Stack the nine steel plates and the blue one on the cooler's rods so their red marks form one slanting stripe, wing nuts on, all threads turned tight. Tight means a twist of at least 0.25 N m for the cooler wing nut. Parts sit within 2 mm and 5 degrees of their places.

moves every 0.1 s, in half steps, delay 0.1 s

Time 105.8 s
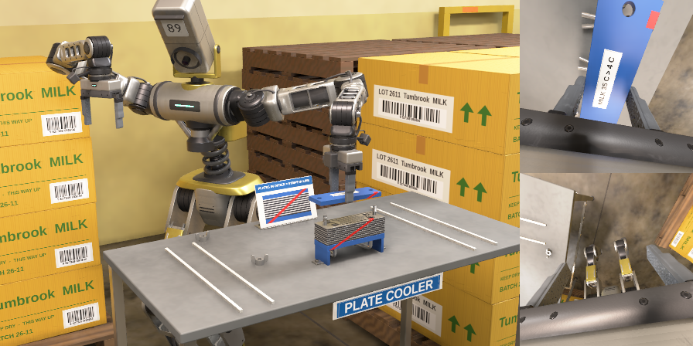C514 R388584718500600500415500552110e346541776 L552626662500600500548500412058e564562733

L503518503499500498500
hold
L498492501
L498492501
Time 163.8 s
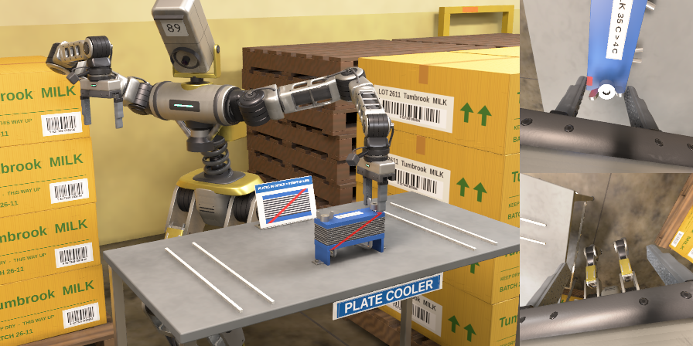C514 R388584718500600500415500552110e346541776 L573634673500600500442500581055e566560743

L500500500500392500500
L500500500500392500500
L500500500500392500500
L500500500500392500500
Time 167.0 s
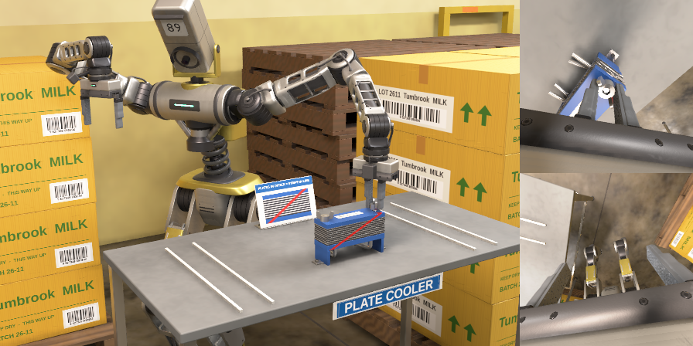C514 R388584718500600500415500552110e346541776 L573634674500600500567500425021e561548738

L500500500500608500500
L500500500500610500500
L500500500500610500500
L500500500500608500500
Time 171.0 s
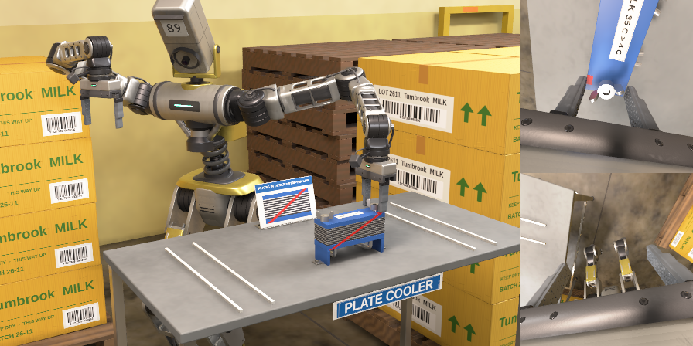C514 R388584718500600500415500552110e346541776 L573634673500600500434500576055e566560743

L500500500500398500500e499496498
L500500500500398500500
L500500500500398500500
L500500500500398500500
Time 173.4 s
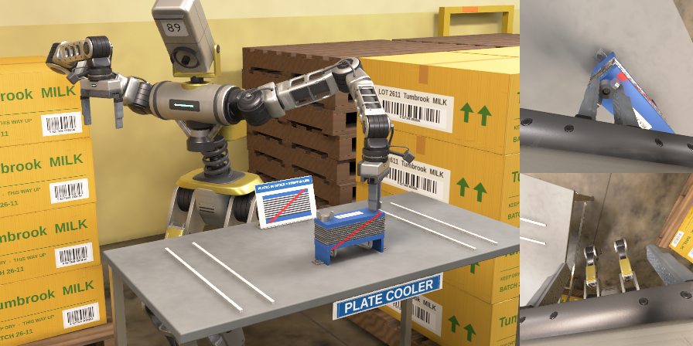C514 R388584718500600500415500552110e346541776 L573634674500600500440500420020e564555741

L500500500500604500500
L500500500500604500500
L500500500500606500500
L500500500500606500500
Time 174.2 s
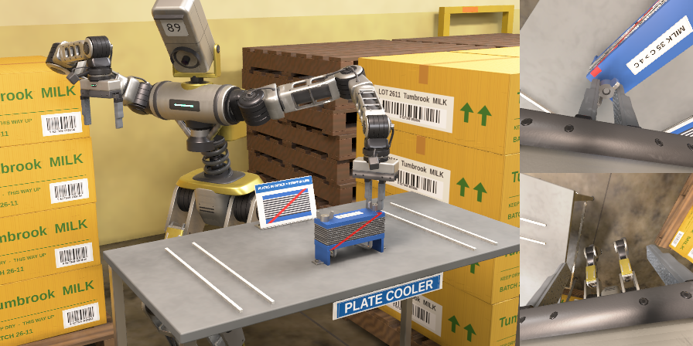C514 R388584718500600500415500552110e346541776 L573635674500600500421500561020e566560743

L500500500500606500500
L500500500500606500500
L500500500500604500500
L500500500500604500500
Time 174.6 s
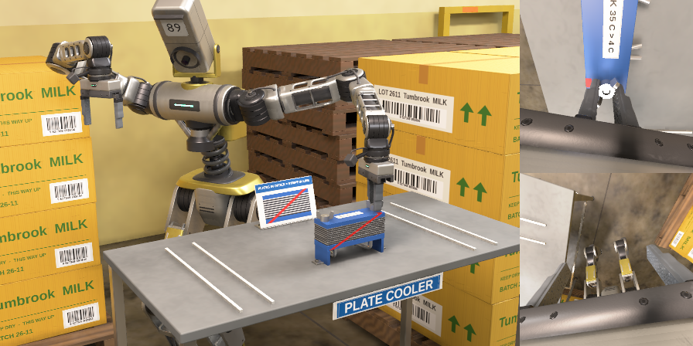C514 R388584718500600500415500552110e346541776 L573635674500600500489500599020e567562743

L500500500500604500500
L500500500500606500500
L500500500500606500500
L500500500500604500500
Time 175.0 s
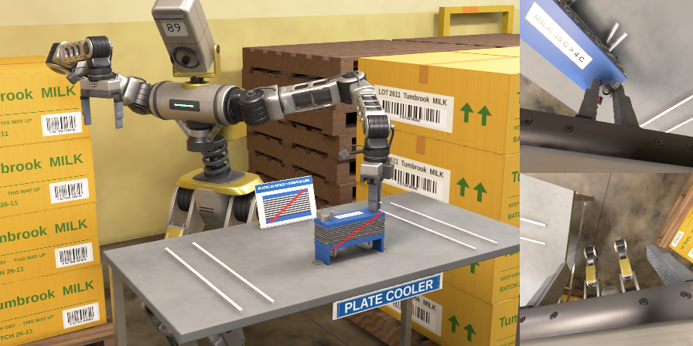C514 R388584718500600500415500552110e346541776 L573635674500600500563500577020e567564744

L500500500500604500500e503514503
L500500500500582500500
L500500500500540500500
L500500500500510500535
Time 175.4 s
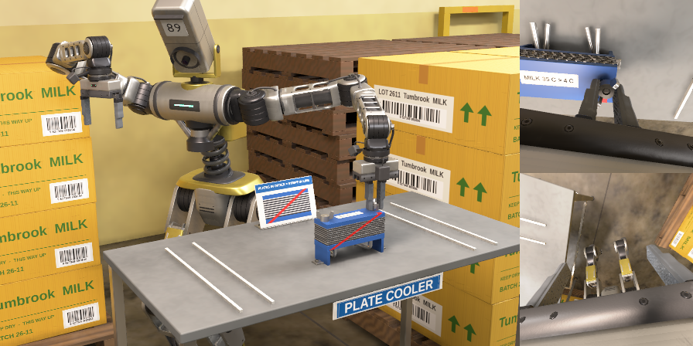C514 R388584718500600500415500552110e346541776 L573635673500600500595500531020e568566744

hold
hold
hold
L500500500500474500500
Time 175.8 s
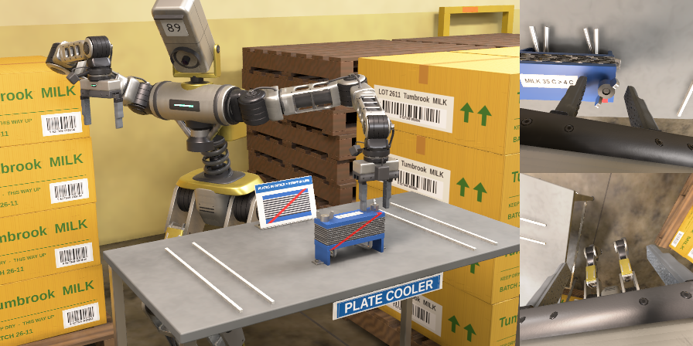C514 R388584718500600500415500552110e346541776 L573635673500600500595500531055e568566744

L500500500500430500500
L500500500500402500500
L500498500500394500500
L500498500500392500500
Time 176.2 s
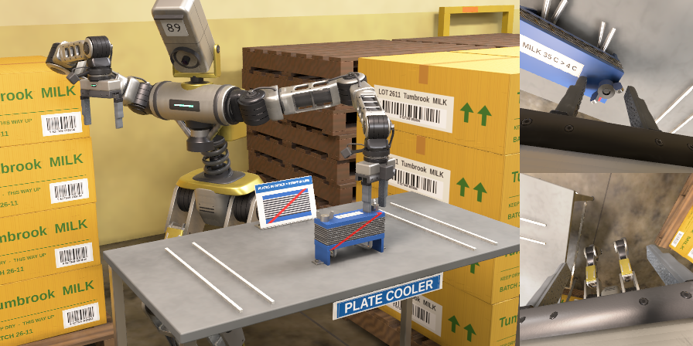C514 R388584718500600500415500552110e346541776 L573635674500600500557500582055e567564744

L500500500500390500500
L500500500500390500500
L500500500500392500500
L500500500500392500500
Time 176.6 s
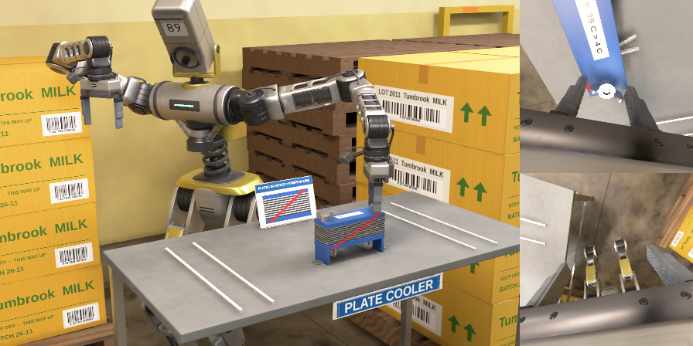C514 R388584718500600500415500552110e346541776 L573635674500600500478500597055e567561743

L500500500500390500500e498494501
L500500500500390500500
L500500500500392500500
L500500500500392500500
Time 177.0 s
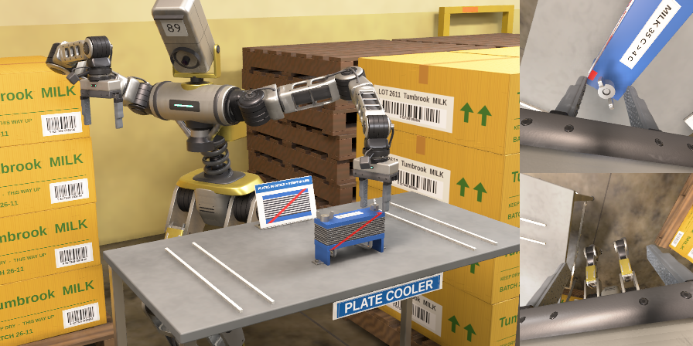C514 R388584718500600500415500552110e346541776 L573635673500600500413500549055e566560743

L500500500500392500500
L500500500500392500500
L500500500500390500500
L500500500500390500500
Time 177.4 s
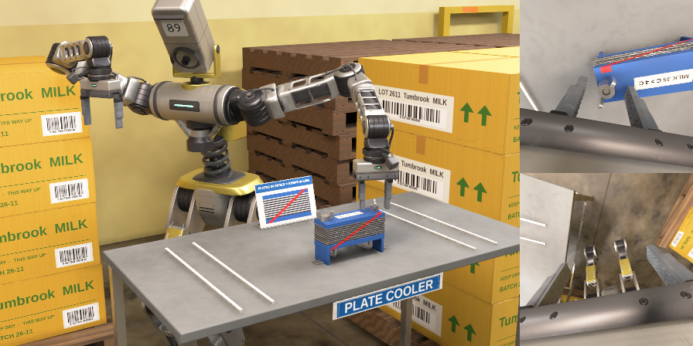C514 R388584718500600500415500552110e346541776 L573635674500600500405500469055e565557742

L500500500500392500500
L500500500500392500500
L500500500500392500500
L500500500500392500500
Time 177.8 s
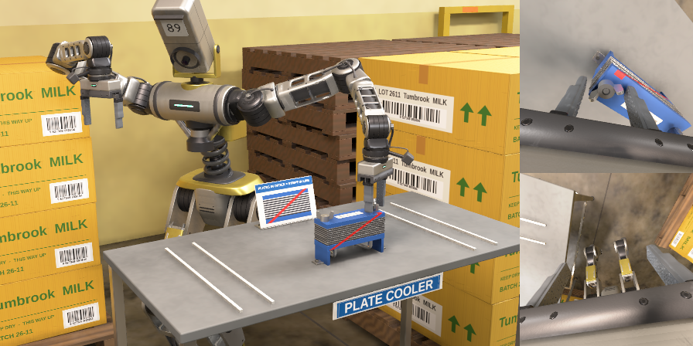C514 R388584718500600500415500552110e346541776 L573635673500600500458500409055e564554740

L500500500500390500500
L500500500500390500500
L500500500500392500500
L500500500498392501500e495488498
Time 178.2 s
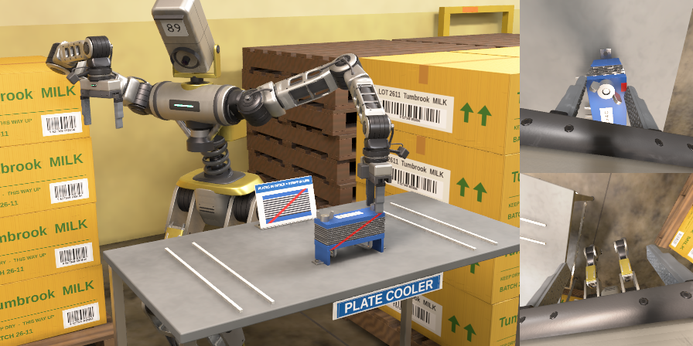C514 R388584718500600500415500552110e346541776 L573635674500600501539501408055e562550738

L500500500499392498500
L501500502500392500500
L500500500500392500500
L500500500500416500500
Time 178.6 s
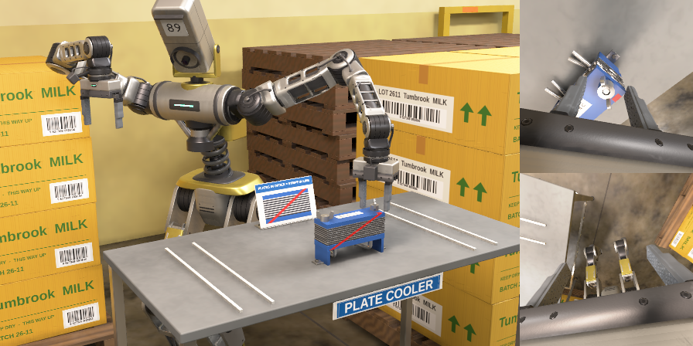C514 R388584718500600500415500552110e346541776 L573635674500600500594500466055e560547736

L499500498500460500500
L500500500500490500500
hold
hold
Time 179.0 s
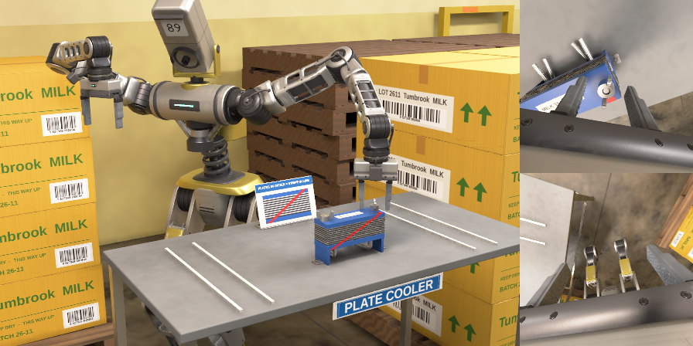C514 R388584718500600500415500552110e346541776 L573635674500600500599500483055e559546736

L500498500500500500460
L500498500500500500460
L500500500500500500461
hold
hold
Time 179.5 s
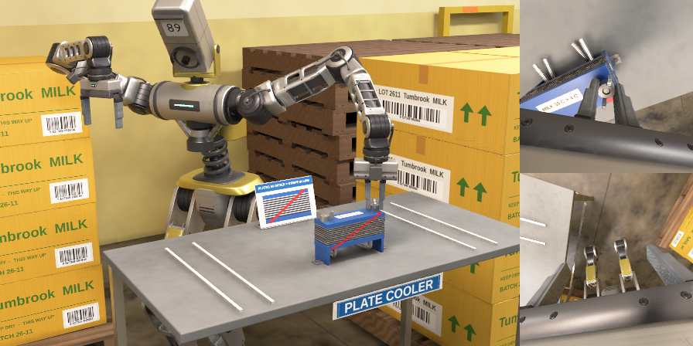C514 R388584718500600500415500552110e346541776 L573634674500600500599500483021e559546736

hold
L500500500500526500500
L500502500500568500500
L500502500500596500500
L500502500500606500500
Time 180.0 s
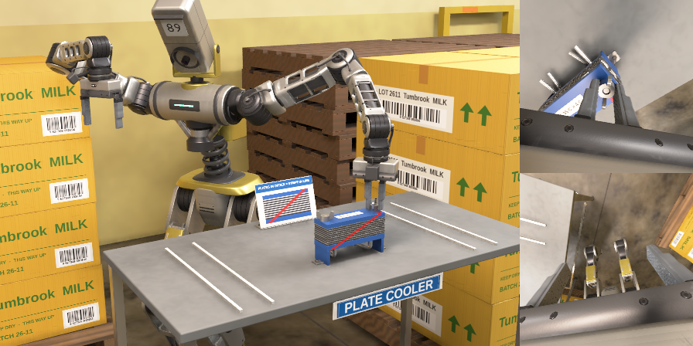C514 R388584718500600500415500552110e346541776 L573634674500600500582500443021e561548737

L500502500500608500500
L500502500500608500500
L500502500500608500500
L500502500500608500500
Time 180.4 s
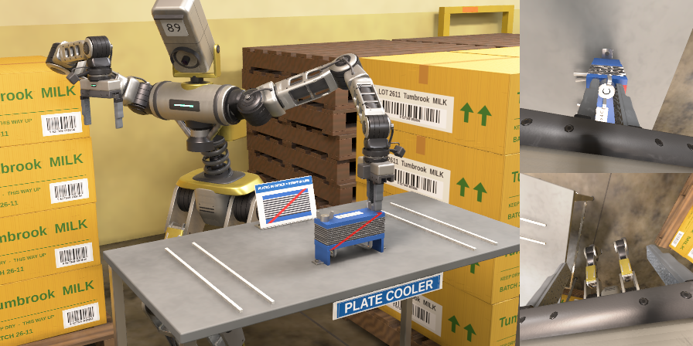C514 R388584718500600500415500552110e346541776 L573634674500600500515500401021e563552739

L500502500500608500500
L500502500500608500500
L500502500500606500500
L500502500500606500500
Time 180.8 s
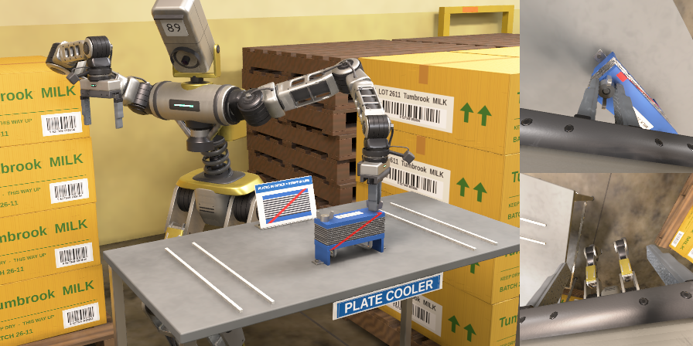C514 R388584718500600500415500552110e346541776 L573635674500600500438500421021e564555741

L500502500500608500500
L500502500500608500500
L500502500500608500500
L500502500500608500500
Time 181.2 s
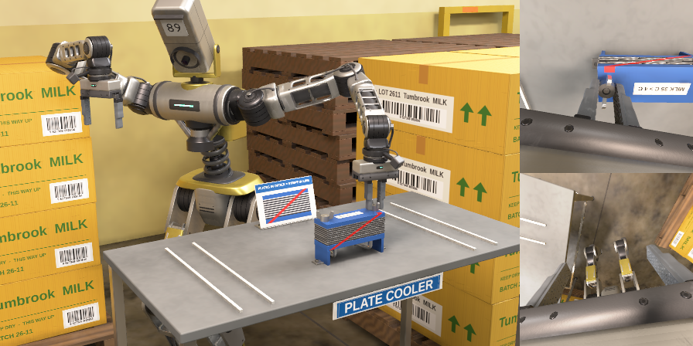C514 R388584718500600500415500552110e346541776 L573635674500600500400500492021e566558742

L500502500500608500500
L500502500500608500500
L500502500500608500500
L500502500500606500500
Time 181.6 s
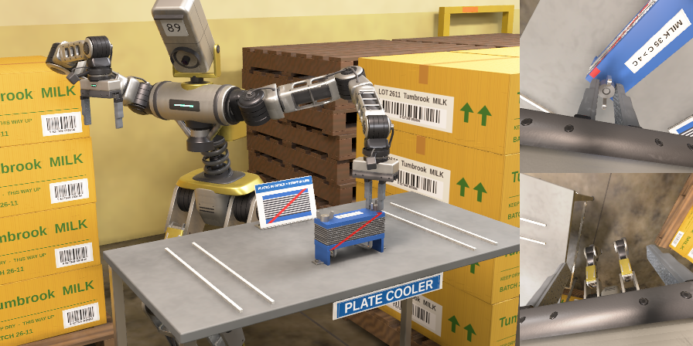C514 R388584718500600500415500552110e346541776 L573635674500600500426500567021e566560743

L500502500500606500500
L500502500500608500500
L500502500500608500500
L500502500500608500500
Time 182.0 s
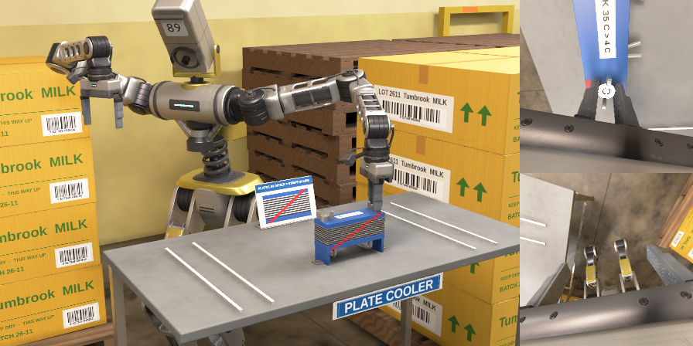C514 R388584718500600500415500552110e346541776 L573635674500600500498500600021e567562743

L500502500500608500500
L500502500500608500500
L500502500500608500500
L500502500500608500500
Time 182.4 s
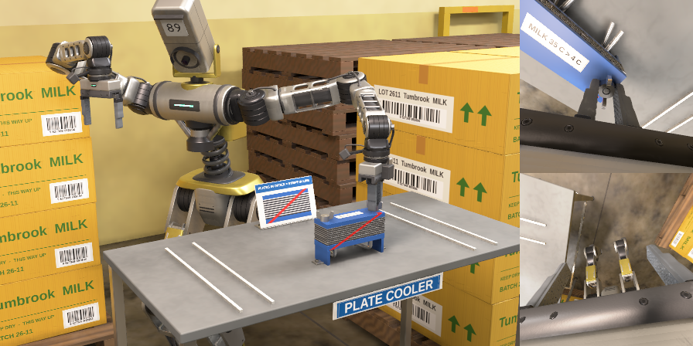C514 R388584718500600500415500552110e346541776 L573635674500600500572500570021e567564744

L500502500500582500500
L500502500500540500500
L500502500500510500534
hold
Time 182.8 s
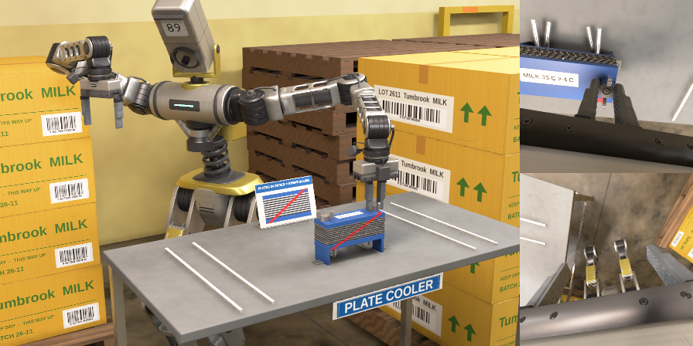C514 R388584718500600500415500552110e346541776 L573635674500600500593500538033e567565744

hold
hold
L500498500500476500500e501504502
L500498500500436500500
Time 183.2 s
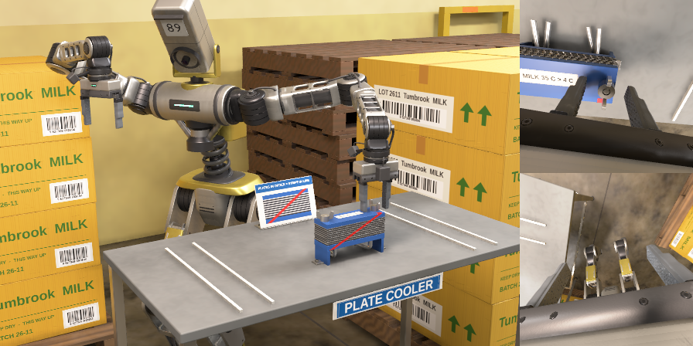C514 R388584718500600500415500552110e346541776 L573635674500600500589500545055e567565744

L500500500500406500500
L500500500500398500500
L500500500500398500500
L500500500500398500500
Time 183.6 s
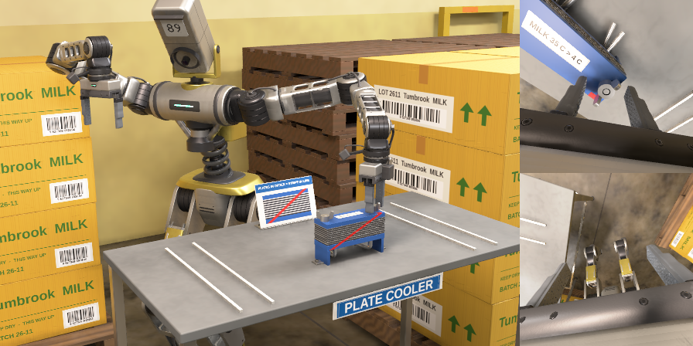C514 R388584718500600500415500552110e346541776 L573635674499600500536500593055e567563744

L500500500500396500500
L500500500500396500500
L500500500500398500500e499496498
L500500500500398500500
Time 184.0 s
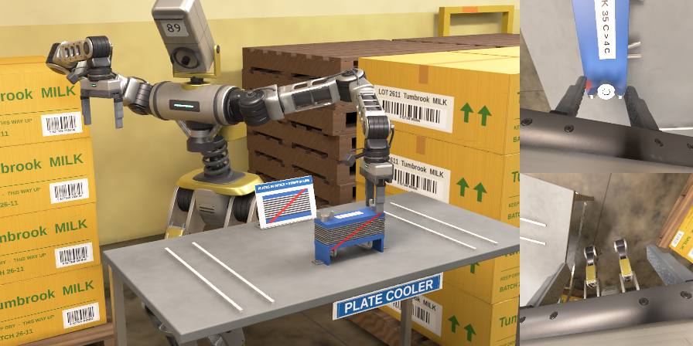C514 R388584718500600500415500552110e346541776 L573635674500600500460500591055e567562743

L500500500500398500500
L500500500500396500500
L500500500500396500500
L500500500500398500500
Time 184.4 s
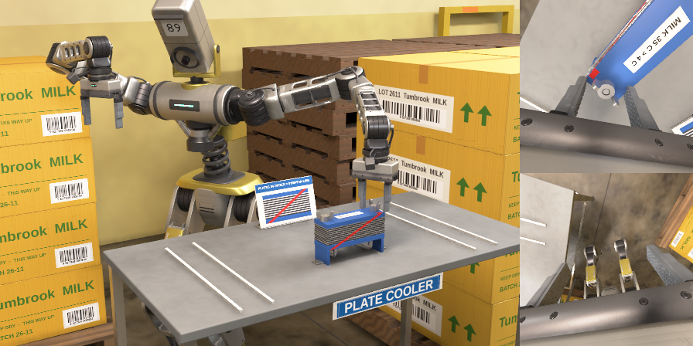C514 R388584718500600500415500552110e346541776 L573635674500600500407500536055e566559743

L500500500500398500500
L500500500500398500500
L500500500500398500500
L500500500500396500500
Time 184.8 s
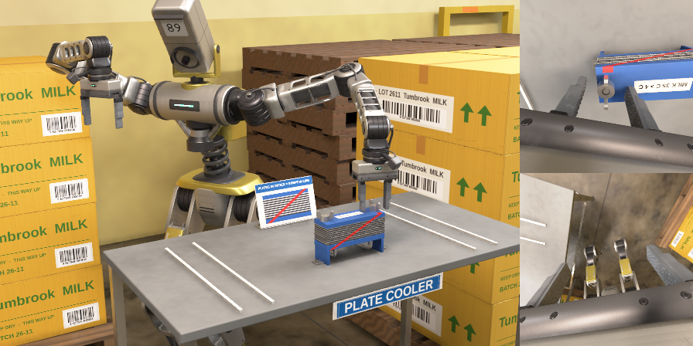C514 R388584718500600500415500552110e346541776 L573635674501600500408500460055e565557741

L500500500500396500500
L500500500500398500500
L500500500498398501500
L500500500498398501500
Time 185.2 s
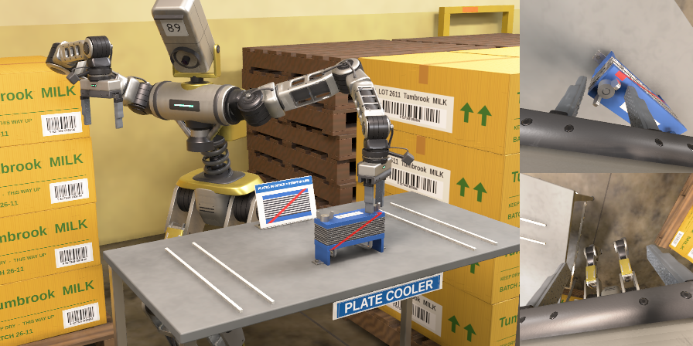C514 R388584718500600500415500552110e346541776 L573635674500600500463500407055e564554740

L500500500500398500500
L500500500500396500500
L500500500500396500500
L500498500500398500500e494490496
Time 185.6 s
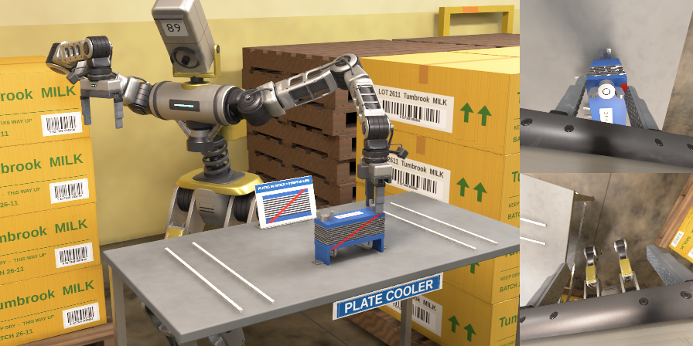C514 R388584718500600500415500552110e346541776 L573635674500600500540500408055e562550738

L500498500500398500500
L500500500500398500500
L500500500500420500500
L500500500498462501500
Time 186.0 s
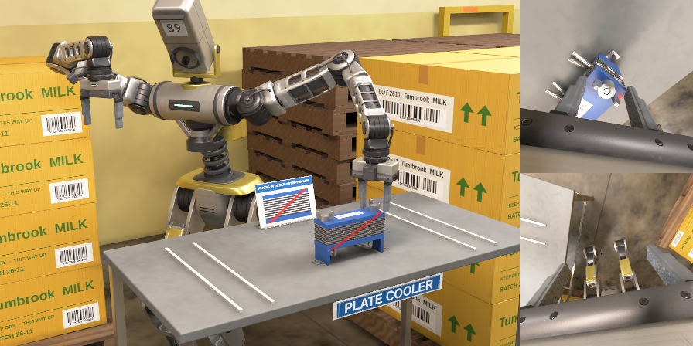C514 R388584718500600500415500552110e346541776 L573635674500600500590500457055e561548737

hold
L500500500500500500500
hold
hold
L500502500500500500460
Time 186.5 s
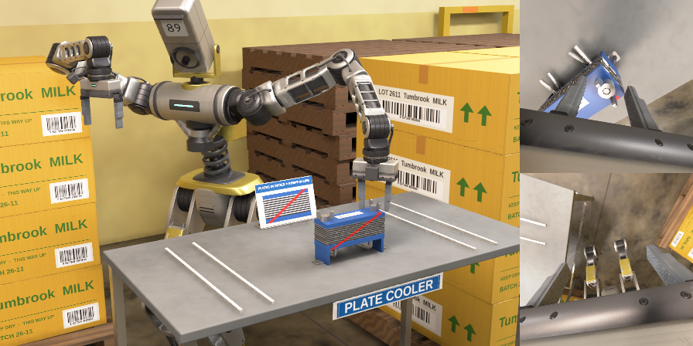C514 R388584718500600500415500552110e346541776 L573635674500600500592500460055e561548737

L500502500500500500460
L500500500500500500464
hold
L500500500500524500500
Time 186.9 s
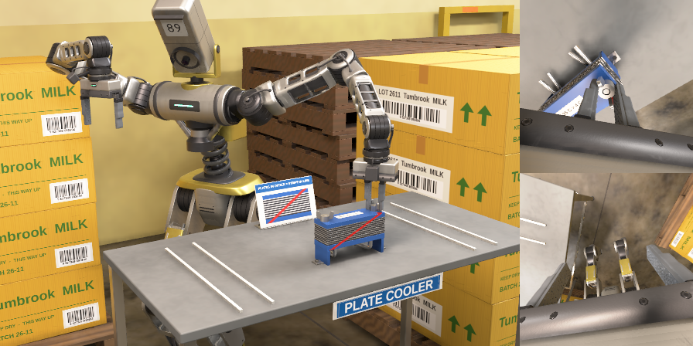C514 R388584718500600500415500552110e346541776 L573635674500600500592500460021e561548737

L500500500500568500500
L500500500500596500500
L500500500500604500500
L500500500500606500500
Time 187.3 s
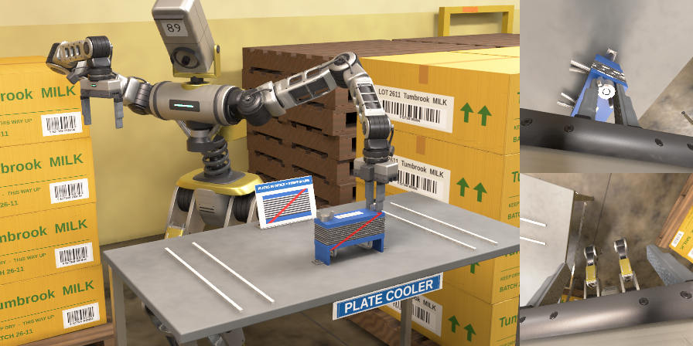C514 R388584718500600500415500552110e346541776 L573635674500600500551500414021e562551739

L500500500500606500500
L500500500500606500500
L500500500500606500500
L500500500500606500500
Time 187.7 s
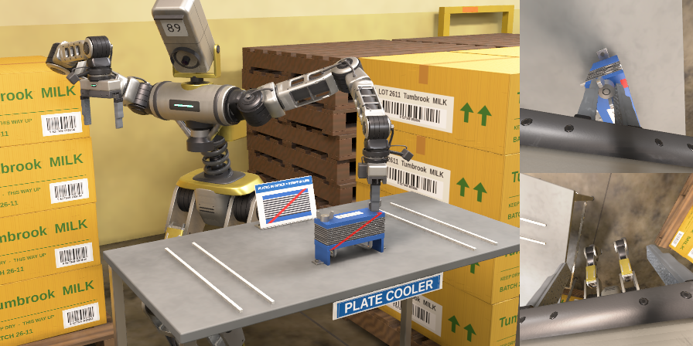C514 R388584718500600500415500552110e346541776 L573635674500600500473500404021e564554740

L500500500500606500500
L500500500500606500500
L500500500500606500500
L500500500500606500500
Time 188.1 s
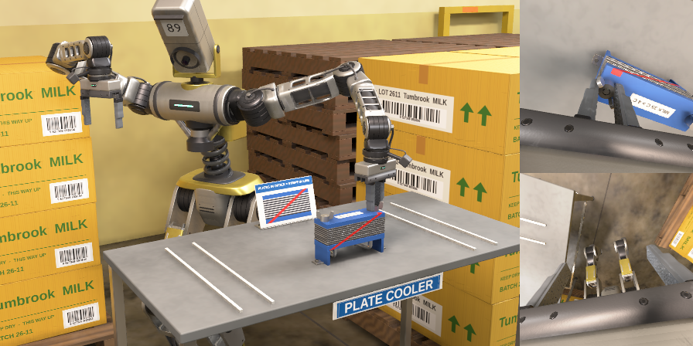C514 R388584718500600500415500552110e346541776 L573635674500600500412500453021e565557742

L500500500500606500500
L500500500500608500500
L500500500500608500500
L500500500500608500500
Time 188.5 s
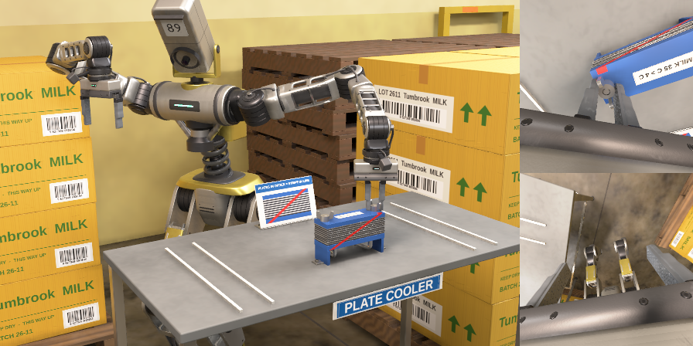C514 R388584718500600500415500552110e346541776 L573635674500600500405500530021e566560742

L500498500500608500500
L500498500500598500500
L500498500500582500500
L500498500500562500500
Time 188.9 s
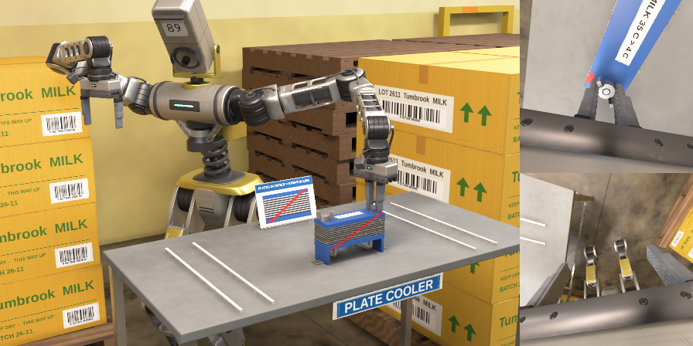C514 R388584718500600500415500552110e346541776 L573635674500600500447500585021e567561743

L500498500500542500500
L500498500500530500500
L500498500500526500500
L500498500500524500500
